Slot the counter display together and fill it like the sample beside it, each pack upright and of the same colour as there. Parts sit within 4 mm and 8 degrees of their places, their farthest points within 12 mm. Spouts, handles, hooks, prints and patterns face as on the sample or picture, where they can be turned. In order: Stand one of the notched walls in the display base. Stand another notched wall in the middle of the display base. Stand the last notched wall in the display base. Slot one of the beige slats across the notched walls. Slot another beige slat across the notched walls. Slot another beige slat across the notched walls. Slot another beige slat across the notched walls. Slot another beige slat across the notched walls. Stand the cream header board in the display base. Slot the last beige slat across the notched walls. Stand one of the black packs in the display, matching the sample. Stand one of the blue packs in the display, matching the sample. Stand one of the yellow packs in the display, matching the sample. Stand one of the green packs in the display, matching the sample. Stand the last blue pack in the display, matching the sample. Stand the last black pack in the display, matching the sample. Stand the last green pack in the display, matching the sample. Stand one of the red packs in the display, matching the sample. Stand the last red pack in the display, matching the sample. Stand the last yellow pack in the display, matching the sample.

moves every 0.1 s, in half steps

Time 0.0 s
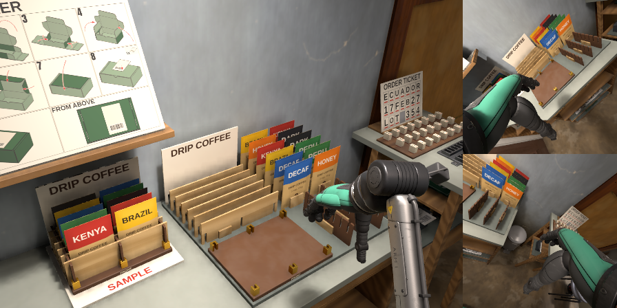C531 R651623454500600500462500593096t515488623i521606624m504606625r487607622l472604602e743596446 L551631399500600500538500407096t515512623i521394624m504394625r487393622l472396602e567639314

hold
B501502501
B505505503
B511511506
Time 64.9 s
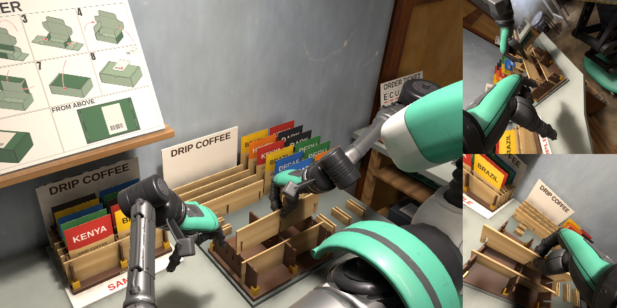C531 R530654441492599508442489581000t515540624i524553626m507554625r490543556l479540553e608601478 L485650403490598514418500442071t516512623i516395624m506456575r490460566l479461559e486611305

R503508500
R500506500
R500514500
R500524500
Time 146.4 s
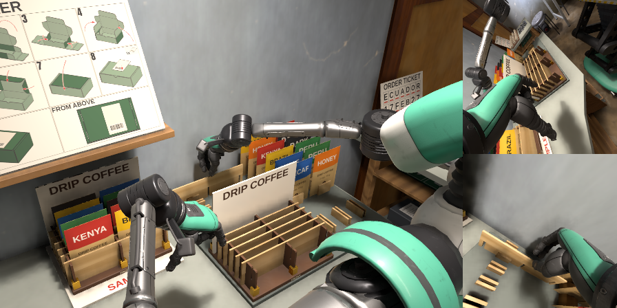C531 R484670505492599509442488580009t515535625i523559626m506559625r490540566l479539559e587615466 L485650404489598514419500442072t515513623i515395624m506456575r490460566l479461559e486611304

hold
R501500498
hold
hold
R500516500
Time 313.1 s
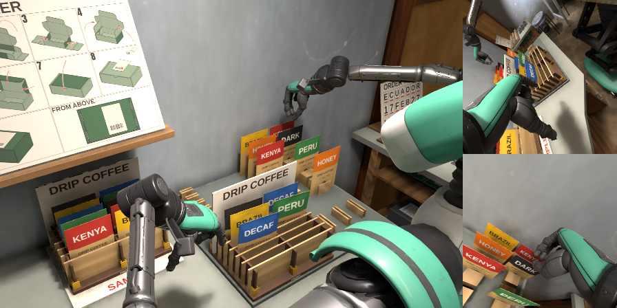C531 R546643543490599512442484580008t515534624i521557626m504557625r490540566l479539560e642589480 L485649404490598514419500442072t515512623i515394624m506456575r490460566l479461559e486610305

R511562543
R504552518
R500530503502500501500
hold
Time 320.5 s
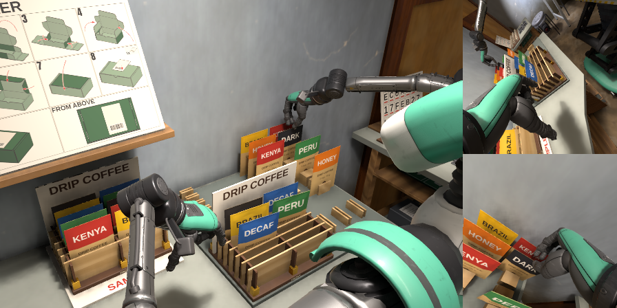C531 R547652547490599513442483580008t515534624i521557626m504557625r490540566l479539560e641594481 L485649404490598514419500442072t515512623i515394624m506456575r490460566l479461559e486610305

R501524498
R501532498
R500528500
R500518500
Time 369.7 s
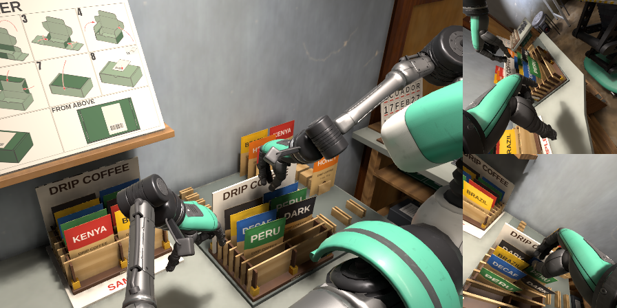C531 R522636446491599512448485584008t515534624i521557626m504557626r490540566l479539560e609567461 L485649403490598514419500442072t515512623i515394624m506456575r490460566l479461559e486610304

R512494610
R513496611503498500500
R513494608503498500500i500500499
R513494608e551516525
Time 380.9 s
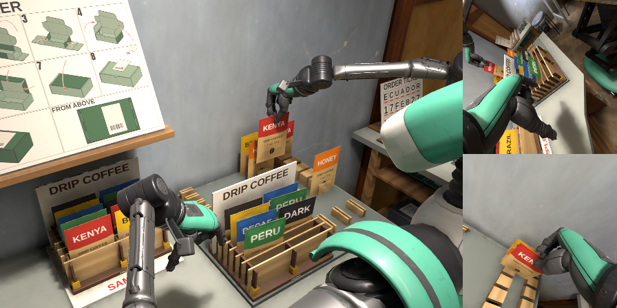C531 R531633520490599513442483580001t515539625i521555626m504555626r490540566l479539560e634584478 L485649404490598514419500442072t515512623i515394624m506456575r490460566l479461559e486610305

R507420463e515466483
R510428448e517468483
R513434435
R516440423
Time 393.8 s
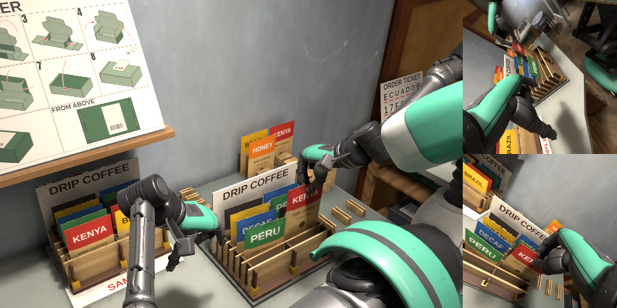C531 R544642446489599512443484581001t515539625i521555626m504555626r490540566l479539560e629570469 L485649404490598514419500442072t515512623i515394624m506456575r490460566l479461559e486610305

R501548496500510500500
R499548494500512500500
R500542497500510500500
R500532497
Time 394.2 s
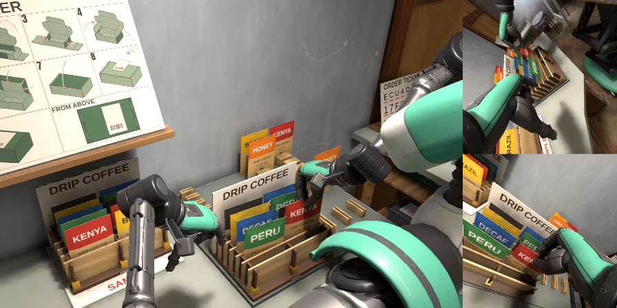C531 R544651445490599512449484585001t515539625i521555626m504555626r490540566l479539560e621572470 L485650404490598514419500442072t515512623i515394624m506456575r490460566l479461559e486610305

R500524500e487502498
R502518501
R500514500
R500512500
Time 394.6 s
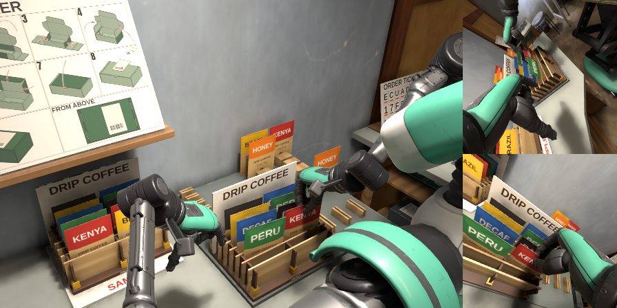C531 R544654445490599512449484585001t515539625i521555626m504555626r490540566l479539560e619573469 L485649404490598514419500442072t515512623i515394624m506456575r490460566l479461559e486611305

R500508500
hold
R501500498
hold
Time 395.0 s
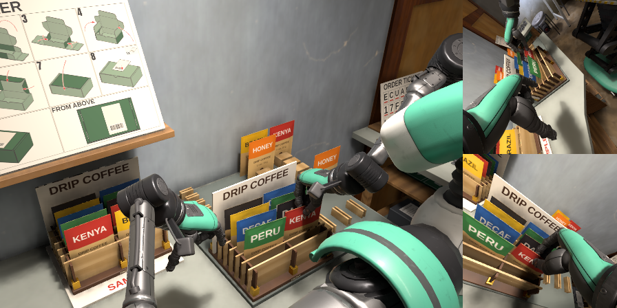C531 R544655445490599512449484585001t515539625i521555626m504555626r490540566l479539560e618573470 L485649404490598514419500442072t515512623i515394624m506456575r490460566l479461559e486611305

hold
Rt500497500i500502501m500502500
hold
Rt500496500i500502501
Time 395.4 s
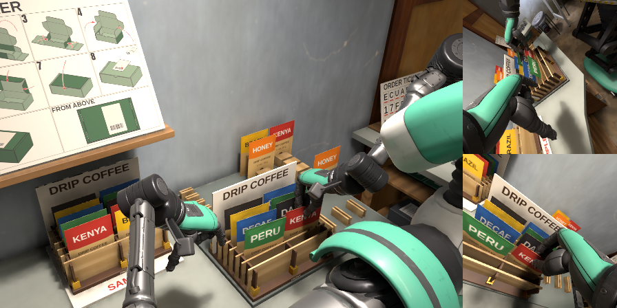C531 R544655445490599512449484585005t515537625i521557627m504556626r490540566l479539560e618573470 L485650404490598514419500442072t515512623i515394624m506456575r490460566l479461559e486611305

Rt500497500i500502500
Ri500502500
Ri500502500
hold
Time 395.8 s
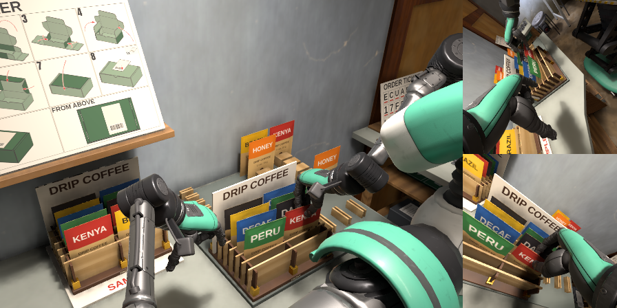C531 R544655445490599512449484585008t515534624i521559627m504557626r490540566l479539560e618573470 L485650404490598514419500442072t515512623i515394624m506456575r490460566l479461559e486611305

hold
hold
R500492500
R500482500
R500466500
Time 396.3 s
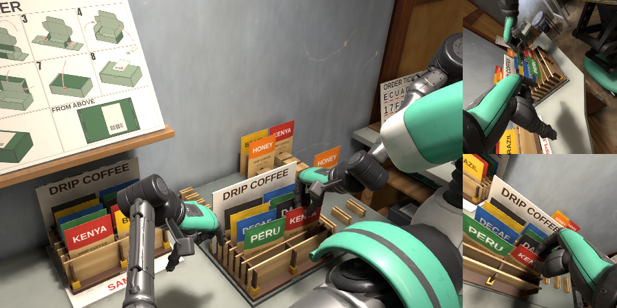C531 R544654445490599512449484585008t515534624i521559627m504557626r490540566l479539560e619573469 L485650404490598514419500442072t515512623i515394624m506456575r490460566l479461559e486611305

R502454501
R501444506
R501438513
R501436533
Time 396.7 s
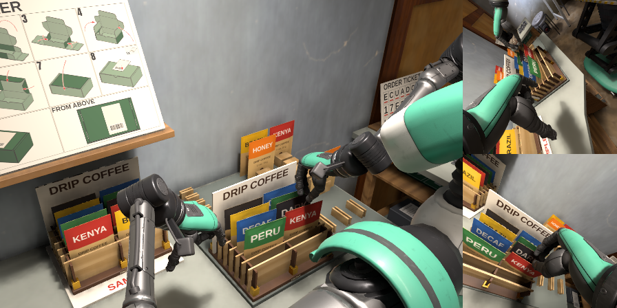C531 R544643446490599512449484585009t515534624i521559627m504557626r490540566l479539560e625570469 L485649404490598514419500442072t515512623i515394624m506456575r490460566l479461559e486611305

R502442556502498501500
R499462583
R499482600503498500500e556522518
R498494612504498501500e551526518
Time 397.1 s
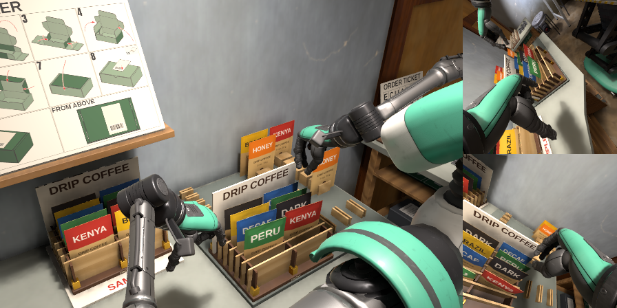C531 R543635462490599513448483584009t515534624i521559627m504557626r490540566l479539560e637573472 L485649403490598514419500442072t515512623i515394624m506456575r490460566l479461559e486610304

R498498615e547530517
R500502616503498502500e543534516
R500504616503496502500e535532513
R500504616e526528512
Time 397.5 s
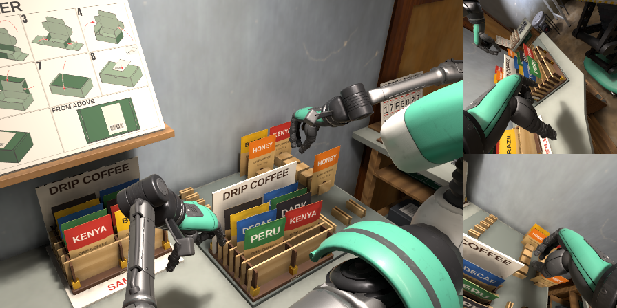C531 R543635485488598515446481582009t515534624i521559627m504557626r490540566l479539560e645579475 L485650404490598514419500442072t515512623i515394624m506456575r490460566l479461559e486610304

R500502616504498501500e517524510
R498502615505498504500
R498504615505498504500
R500502616503498502500
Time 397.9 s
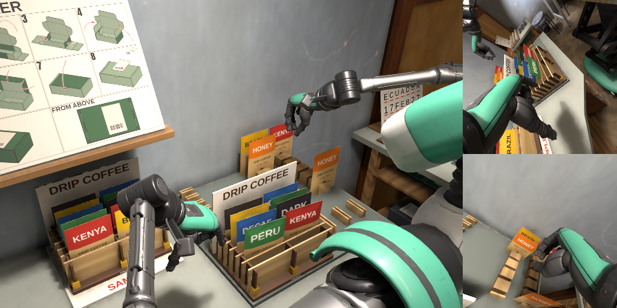C531 R542636509487598517445479581009t515534624i521559627m504557626r490540566l479539560e648584477 L485650403490598514419500442072t515512623i515394624m506456575r490460566l479461559e486610304

R498502615504498501500
R498502615504498501500
R497502614505498504500e474512508
R497506614505498504500
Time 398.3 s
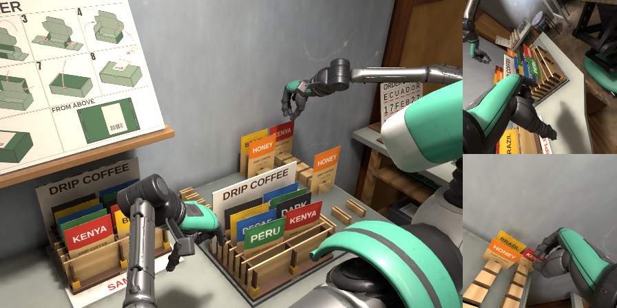C531 R542637533486597519444477580009t515534624i521559627m504557626r490540566l479539560e644588479 L485649404490598514419500442072t515512623i515394624m506456575r490460566l479461559e486610304

R496514611503498502500
R496542594503498502500
R497566572503498502500
R498572540
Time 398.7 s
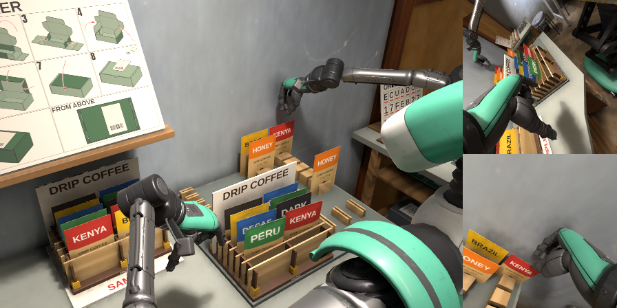C531 R542645553485597520443475578009t515534624i521559627m504557626r490540566l479539560e637594482 L485650404490598514419500442072t515512623i515394624m506456575r490460566l479461559e486610304

R495560516
R496534499
R497512498
hold
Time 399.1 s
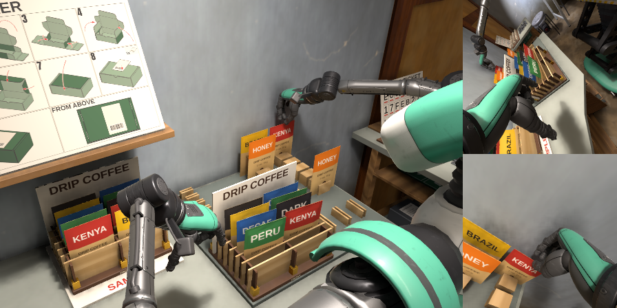C531 R541653555485597520443474578009t515534624i521559627m504557626r490540566l479539560e635598482 L485650404490598514419500442072t515512623i515394624m506456575r490460566l479461559e486610304

R498500499
hold
hold
hold
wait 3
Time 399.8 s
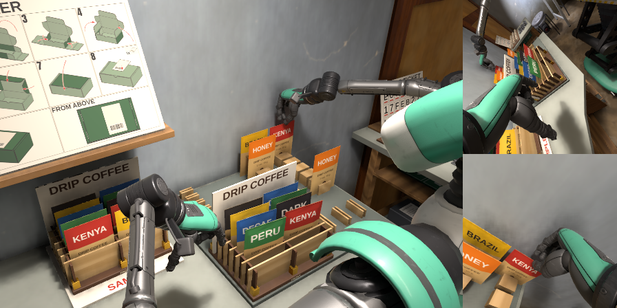C531 R541653555484597521443474578009t515534624i521559627m504557626r490540566l479539560e635598482 L485650404490598514419500442072t515512623i515394624m506456575r490460566l479461559e486610305

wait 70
R500500500t500501500i501499500
R500510500t500499500i503501499m502504500
R500522500
R501530498
R501528498
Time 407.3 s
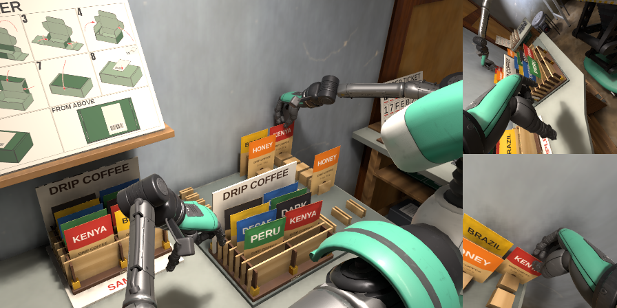C531 R541656555484597521443474578011t515534624i524560626m506560626r490540566l479539560e634599483 L485650404490598514419500442072t515512623i515394624m506456575r490460566l479461559e486610305

R500518500
hold
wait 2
Rt501502500i499500500m500499500
Rt500504500i499498500m499497500
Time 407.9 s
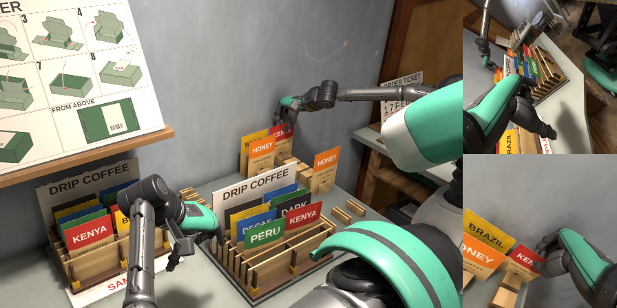C531 R541659555484597521443474578012t515533625i524560626m506561626r490540566l479539560e634600483 L485649404490598514419500442072t515512623i515394624m506456575r490460566l479461559e486610304

Ri499498500
Rt500504500i499498500m499497500
Ri499498500m499497500
Ri499498500m499497500
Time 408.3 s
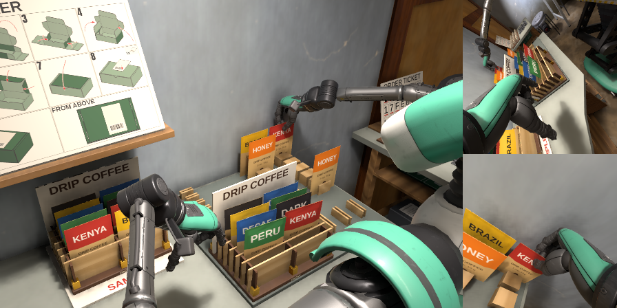C531 R541659555484597521443474578004t515538625i522558626m505557626r490540566l479539560e634600483 L485649404490598514419500442072t515512623i515394624m506456575r490460566l479461559e486610305

Ri499498500
Ri499498500
Ri499498500
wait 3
R501496498
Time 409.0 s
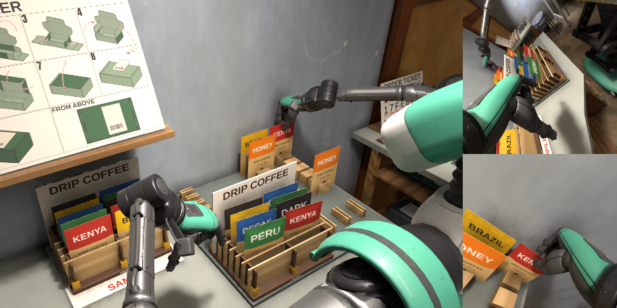C531 R541659555484597521443474578001t515539625i521555626m504555626r490540566l479539560e634600483 L485649404490598514419500442072t515512623i515394624m506456575r490460566l479461559e486610305

R500492500
R500482500
R500472500
R501458498
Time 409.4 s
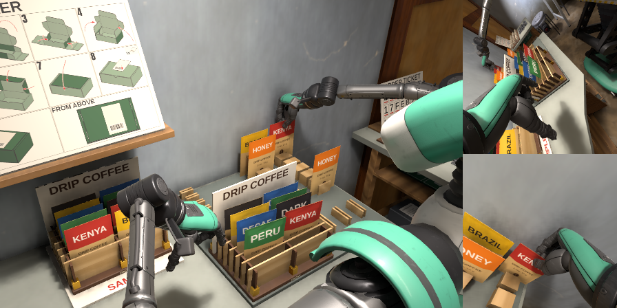C531 R541656555484597521443474578001t515539625i521555626m504555626r490540566l479539560e635599483 L485650404490598514419500442072t515512623i515394624m506456575r490460566l479461559e486610305

R501446498
R500432500
R500422500e500468490
R500414500
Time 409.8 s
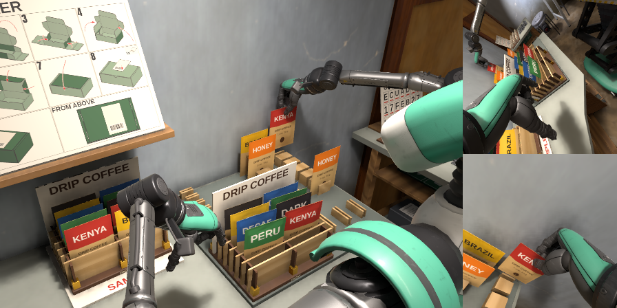C531 R541643555484597521443474578001t515539625i521555626m504555626r490540566l479539560e635594482 L485649404490598514419500442072t515512623i515394624m506456575r490460566l479461559e486610304

R500408500
R501406498
R500404497
R499404494
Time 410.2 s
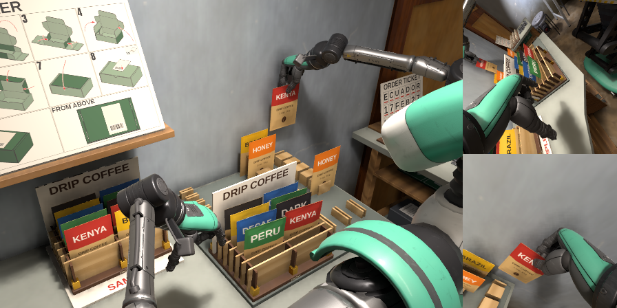C531 R541626555484597521443474578001t515539625i521555626m504555626r490540566l479539560e634588480 L485650404490598514419500442072t515512623i515394624m506456575r490460566l479461559e486610304

R497404490
R499408482
R497416470
R495426456
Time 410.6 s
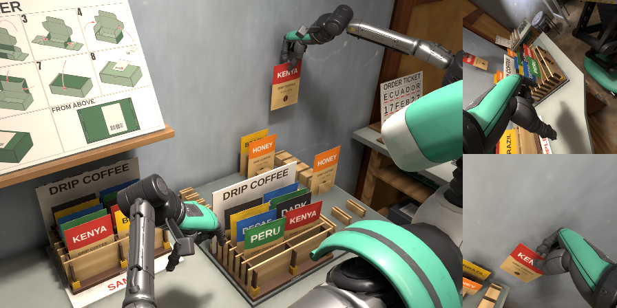C531 R540605552485597521443474578001t515539625i521555626m504555626r490540566l479539560e632582477 L485650404490598514419500442072t515512623i515394624m506456575r490460566l479461559e486610304

R494436444498500499500
R491448427e515462479
R488460415
R486474403498500499500
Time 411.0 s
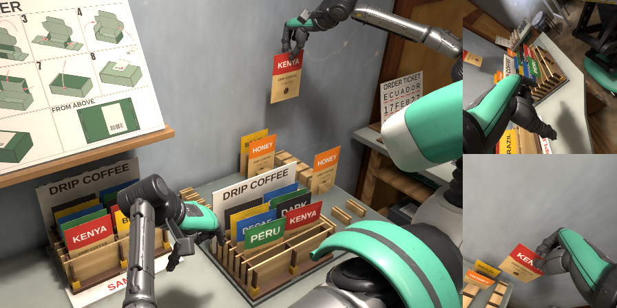C531 R539594538485597521443474578001t515539625i521555626m504555626r490540566l479539560e635575473 L485650404490598514419500442072t515512623i515394624m506456575r490460566l479461559e486610305

R485482395497500498500
R484490389
R483494387497498498500
R485496385
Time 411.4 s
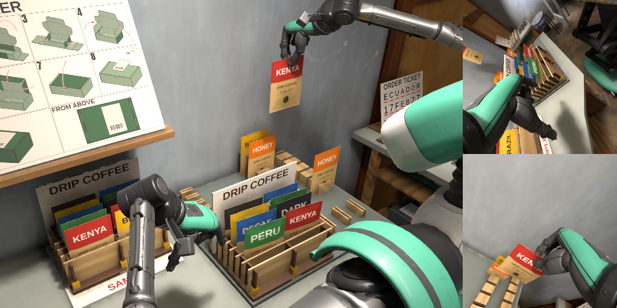C531 R536592515486597519443476578001t515539625i521555626m504555626r490540566l479539560e639570470 L485649404490598514419500442072t515512623i515394624m506456575r490460566l479461559e486610305

R485496385497498498500
R485496385497500498500e494468474
R483496387497500498500
R485496385497500498500
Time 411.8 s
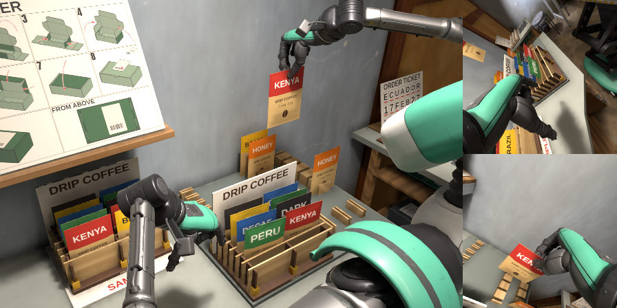C531 R533591492487597518442478579001t515539625i521555626m504555626r490540566l479539560e638564465 L485650404490598514419500442072t515512623i515394624m506456575r490460566l479461559e486610305

R485496385497498498500
R485498385497498498500e472484484
R483498387e466484483
R485500388497500498500e462482477
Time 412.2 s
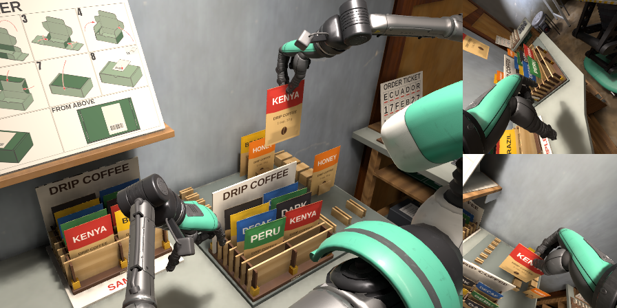C531 R530591468488598517442479578001t515539625i521555626m504555626r490540566l479539560e633560461 L485649404490598514419500442072t515512623i515394624m506456575r490460566l479461559e486610305

R485500388497500498500e455486480
R485506388497500498500e452490480
R486514393497498498500e454486474
R487526402e459484468
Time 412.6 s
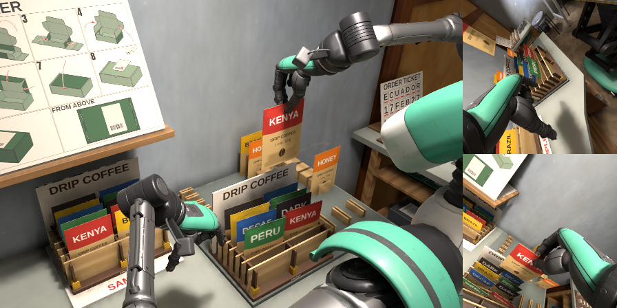C531 R527592448489598516441481579001t515539625i521555626m504555626r490540566l479539560e624557456 L485650404490598514419500442072t515512623i515394624m506456575r490460566l479461559e486610305

R489536410497500498500e461486469
R490554426e461496479
R492568443e456514500
R495584459e457524511
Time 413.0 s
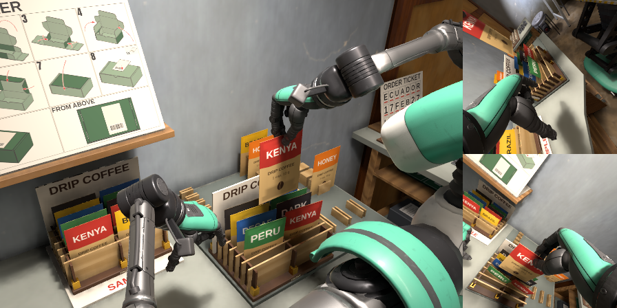C531 R525602430490599514441483579001t515539625i521555626m504555626r490540566l479539560e615556452 L485649403490598514419500442072t515512623i515394624m506456575r490460566l479461559e486610305

R496592472e463522510
R497594483e469516505
R498590489e474516506
R499582494e476516505
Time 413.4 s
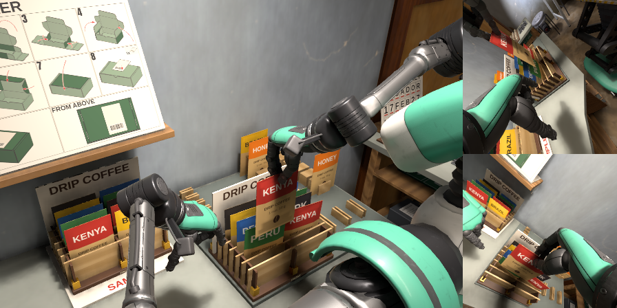C531 R524621425490599514441483579001t515539625i521555626m504555626r490540566l479539560e608560453 L485649404490598514419500442072t515512623i515394624m506456575r490460566l479461559e486610305

R500570500e479516505
R499552502e483510503
R500536500
R501516498
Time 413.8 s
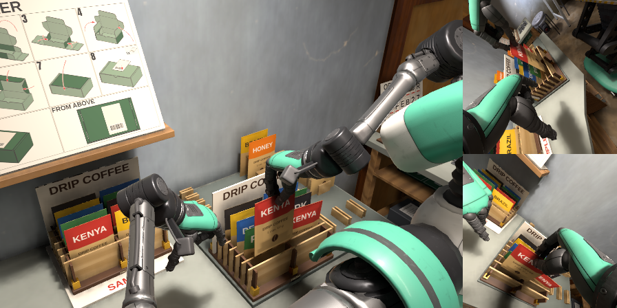C531 R524632425491599513441484579001t515539625i521555626m504555626r490540566l479539560e604563453 L485649404490598514419500442072t515512623i515394624m506456575r490460566l479461559e486610304

R501506498
hold
hold
hold
